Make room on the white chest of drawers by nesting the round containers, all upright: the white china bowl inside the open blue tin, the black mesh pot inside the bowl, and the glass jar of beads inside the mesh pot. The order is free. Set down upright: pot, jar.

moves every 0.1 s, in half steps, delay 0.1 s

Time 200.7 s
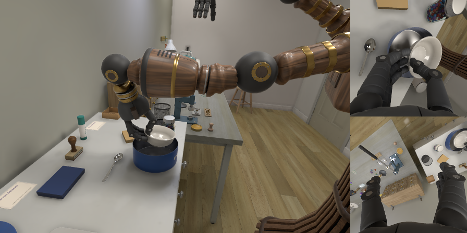C524 R533481485500600500449500414126t500425645i523574647m500574647r477574647e613453476 L480580390527593527590466526000t500508644i523495646m500492647r477496645e550519367

L504520500494496516500
R502498498 L506514501494496520500
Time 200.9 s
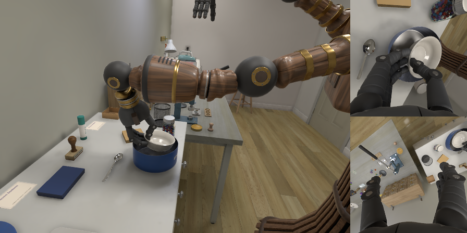C524 R532481486500600500449500414126t500425645i523574647m500574647r477574647e613452476 L480584390524594526591469527000t500508644i523495646m500492647r477496645e551523366

R507496495 L512514497492496523500
L510514499491496527500
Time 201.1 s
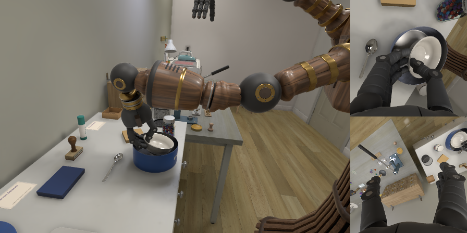C524 R532482485500600500450500414126t500425645i523574647m500574647r477574647e613451475 L480586390517596524593477529000t500508644i523496646m500492647r477496645e556532362

L508516505489496529500
L503518508489494529500
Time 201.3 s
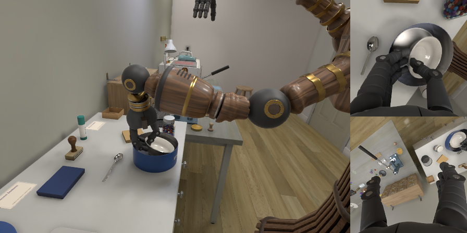C524 R533481484500600500449500414126t500425645i523574647m500574647r477574647e614450475 L481588389506598520594488531000t500508644i523496646m500492647r477496645e561540359

L503520508491494529500r500505498
Re498506502 L502522504491494527500
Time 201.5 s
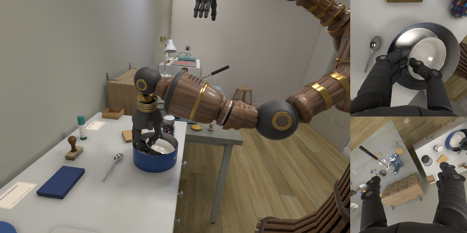C524 R533481485500600500449500414126t500425645i523574647m500574647r477574647e613452475 L482590390494599516594500534000t500508644i523495646m500492647r477496645e566546357

Re504494498 L504522500492496523500
L504518498494498518500m500515493
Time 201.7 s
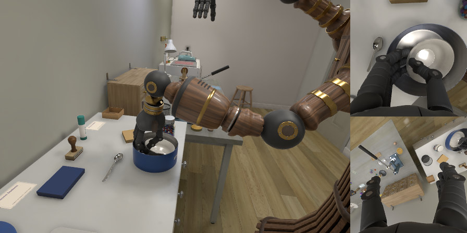C524 R532482486500600500449500414126t500425645i523574647m500574647r477574647e613453476 L481592391483598512593511536000t500507644i523495646m500491647r477496645e571551355

L504510498497498510500t500487493i500506497m500515493r500505498
L504504500t500490495i500505498m500513494r500503499
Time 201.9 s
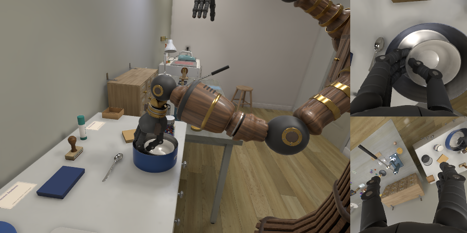C524 R532481485500600500449500414126t500425645i523574647m500574647r477574647e612452476 L481594391476597510591519536000t500507643i523495647m500491647r477495646e573554355

R506496497 L506498499r500504499
R500496496 L505498494m500514493
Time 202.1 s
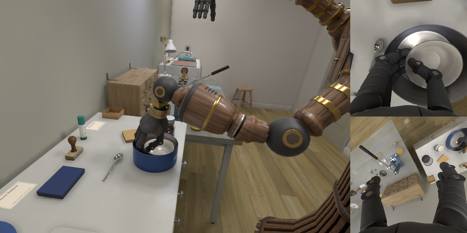C524 R533482486500600500449500414126t500425645i523574647m500574647r477574647e614449475 L481595392475596509591520536000t500507643i523494647m500491648r477495646e574555355

R496500496e487528505 L499500494r500505498
R494504499
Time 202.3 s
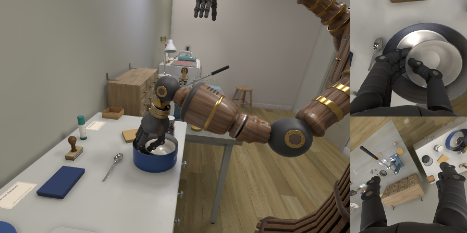C524 R534481485500600500449500414126t500425645i523574647m500574647r477574647e614450475 L482594391475596509591520536000t500507643i523494647m500491648r477495646e575555354

L498500498
Li500506497m500515493
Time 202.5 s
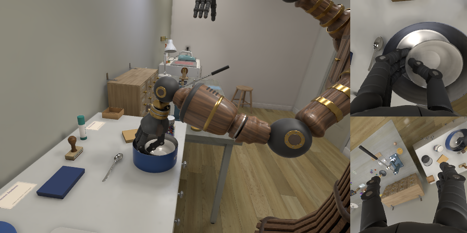C524 R533482485500600500449500414126t500425645i523574647m500574647r477574647e613453475 L482595391475596509591520536000t500507643i523494647m500491648r477495646e574555354

L502498498t500491496m500514493r500504498
R504496500 L502498502t500489495i500507497m500515493r500505498
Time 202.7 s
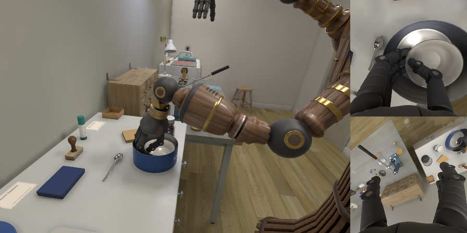C524 R532482485500600500450500414126t500425645i523574647m500574647r477574647e613453475 L482595390475596509591520537000t500507643i523494647m500491648r477495646e575555353

Lt500491496i500506497m500512494r500504498
Lt500497498i500502499m500504498r500501499
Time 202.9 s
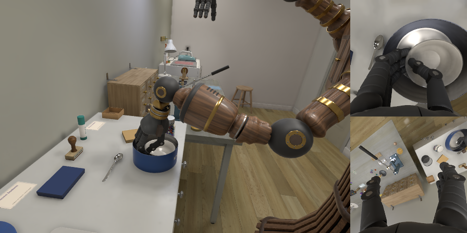C524 R533481485500600500449500414126t500425645i523574647m500574647r477574647e613453475 L482594390475596509591520536000t500507643i523494647m500491648r477495646e575555354

L500496502t500501500i500499500m500499500r500499500
L502488500t500502500i500498500m500498500r500498500
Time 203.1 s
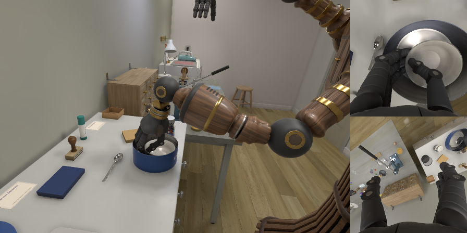C524 R533481485500600500449500414126t500425645i523574647m500574647r477574647e613453475 L482595390475596509591520536000t500507643i523494647m500490648r477495646e575555354

L504480500t500503500i500496500m500497500r500497500
L508468501t500504500i500495500m500496500r500496500
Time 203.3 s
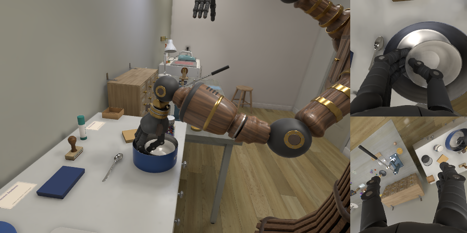C524 R533481485500600500449500414126t500425645i523574647m500574647r477574647e613453475 L482594390475596509591520536002t500508643i523493647m500489648r477493646e574555354

L510456503t500513501i500487500m500489499r500487500
L510446505t500522502i500480500m500483499r500479500
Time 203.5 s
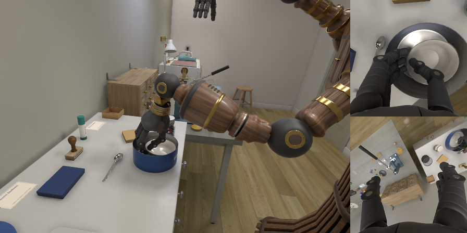C524 R533481485500600500449500414126t500425645i523574647m500574647r477574647e613453476 L483591391475596509591520536006t500510643i523490647m500487648r477491646e574555353

Re504490498 L510444505t500528501i500480500m500478499r500480500
R502498500 L508454503i500479500m500481499r500479500
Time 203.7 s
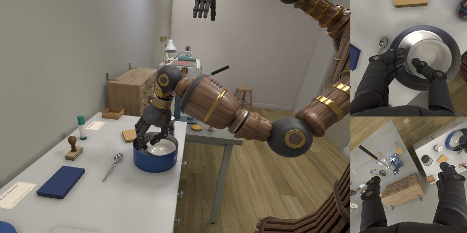C524 R533481485500600500449500414126t500425645i523574647m500574647r477574647e612453476 L484585391475596509591520536023t500519644i523481647m500479647r477481646e573554353

L506464505t500514500
L507460513r500491500
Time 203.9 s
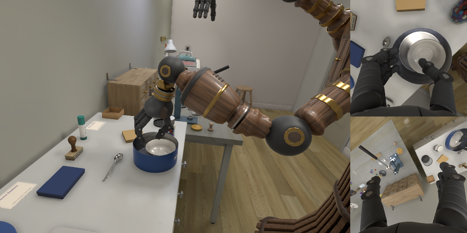C524 R533481485500600500449500414126t500425645i523574647m500574647r477574647e613452475 L484580392475596509591520536052t500535645i523468647m500465647r477469647e572553353

L509452527502502498500m500498500
L517454550511502495500
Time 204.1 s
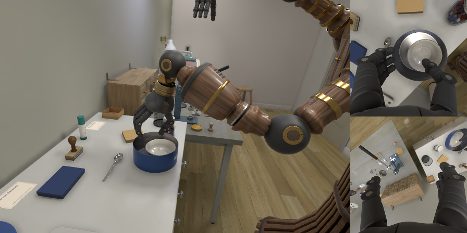C524 R533481485500600500449500414126t500425645i523574647m500574647r477574647e613452475 L485575393475596509591520536062t500540645i523461647m500460646r477462647e571552354

L527462569519504494500
L532476580521504494500
